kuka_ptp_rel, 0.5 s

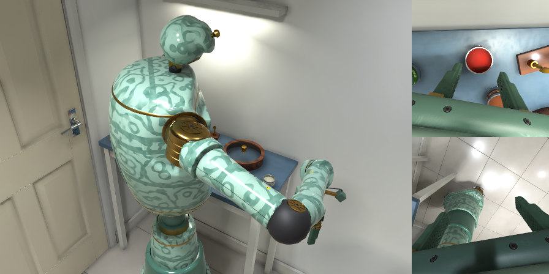R joints 80 59 -97 114 -130 93 -151, 386 -277 224, 0 0 -100, 0 -100 0, 110. L joints -22 31 62 76 70 -101 5, 99 701 82, 13 9 -99, 55 -83 0, 59. Torso joints 518. Base. Camera -61 -974 1051, 15 82 -55, 99 -17 3

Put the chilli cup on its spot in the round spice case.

R: PTP_REL {A1 -0.02, A2 0.17, A3 0.01, A4 0.12, A5 0.00, A6 -0.06, A7 -0.01}
L: PTP_REL {A1 4.94, A2 2.85, A3 -4.23, A4 -12.51, A5 -5.31, A6 10.13, A7 -7.57}
L: GRIP(66.3)
